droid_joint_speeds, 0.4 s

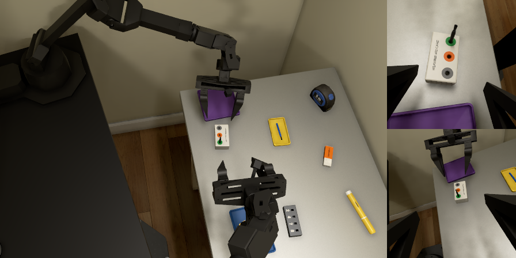R joints 35 14 96 59 42 103, 432 -72 216, 16 80 -58, 97 -23 -6, 66. L joints 25 44 67 39 76 76, 483 137 65, -29 -54 -79, -89 46 2, 66. Camera 214 -352 1056, 16 43 -89, 93 -36 0

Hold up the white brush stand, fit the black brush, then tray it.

[0.00, 0.00, 0.00, 0.00, 0.00, 0.00, 0.00, 0.05, 0.06, 0.15, 0.20, -0.37, 0.04, 0.11]
